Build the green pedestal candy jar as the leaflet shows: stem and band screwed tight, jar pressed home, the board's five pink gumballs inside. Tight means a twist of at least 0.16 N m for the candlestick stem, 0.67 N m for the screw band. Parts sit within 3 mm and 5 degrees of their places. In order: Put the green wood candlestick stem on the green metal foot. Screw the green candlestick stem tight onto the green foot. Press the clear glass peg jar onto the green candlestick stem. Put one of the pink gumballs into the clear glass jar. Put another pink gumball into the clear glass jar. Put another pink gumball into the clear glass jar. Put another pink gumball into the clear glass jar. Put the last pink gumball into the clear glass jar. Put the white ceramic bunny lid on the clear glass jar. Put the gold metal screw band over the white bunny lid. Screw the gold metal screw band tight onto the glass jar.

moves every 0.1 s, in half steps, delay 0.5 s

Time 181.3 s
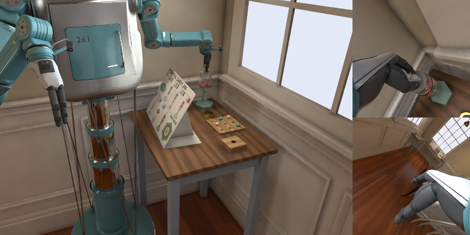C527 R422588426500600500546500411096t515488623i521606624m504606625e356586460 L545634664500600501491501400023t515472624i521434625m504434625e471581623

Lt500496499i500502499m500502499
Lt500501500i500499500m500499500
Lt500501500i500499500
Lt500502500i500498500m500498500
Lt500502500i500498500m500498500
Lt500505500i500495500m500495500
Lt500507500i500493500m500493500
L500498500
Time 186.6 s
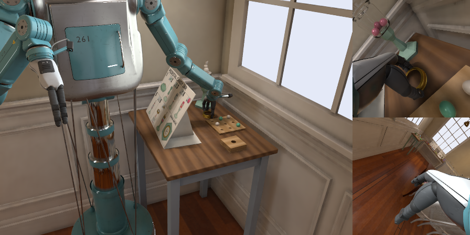C527 R422588426500600500546500411096t515488623i521606624m504606625e356586460 L549689630500600500529500404070t515495625i521411626m504410625e501595592

Lt502476497i499517499m501507500
hold
L500496500
L500478500
L500456500
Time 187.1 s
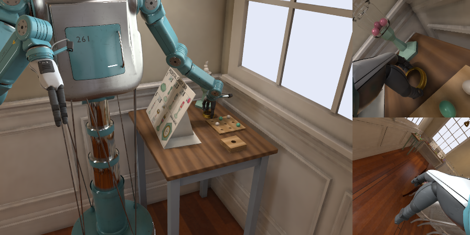C527 R422588426500600500546500411096t515488623i521606624m504606625e356586460 L549689630500600500529500404065t515492625i522413625m504412625e501595592

L500428500
L500406500
L499394502
L500392500
L500390500500502500500e473482540
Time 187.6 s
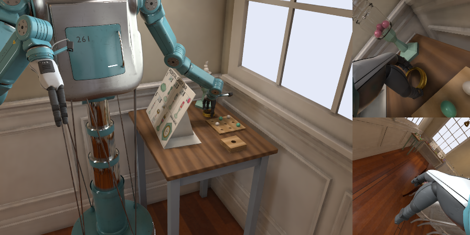C527 R422588426500600500546500411096t515488623i521606624m504606625e356586460 L549686630500600500529500404065t515492624i522413625m504412625e499595593

L501390503500506500500
L501392507499510502500
L500392513499512502500
L499392524499512502500
L496396534499512502500e493464546
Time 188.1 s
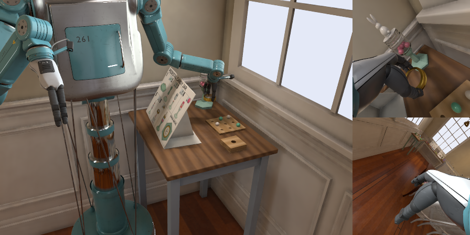C527 R422588426500600500546500411096t515488623i521606624m504606625e356586460 L549660630501600500529500404065t515492624i522413625m504412625e485595603

L496404547500512500500e492460547
L493414562500512500500t503476498m500507499e488458546
L493430577502512501500
L491448589502512501500
L490476596500512500500
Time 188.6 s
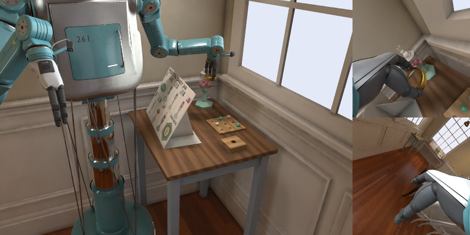C527 R422588426500600500546500411096t515488623i521606624m504606625e356586460 L548631634500600500519500402065t515492624i522413625m504412625e480589613

L490504591500512500500
L492536561500508500500
L495562529
L498580508e494520486
L502582501e499520484
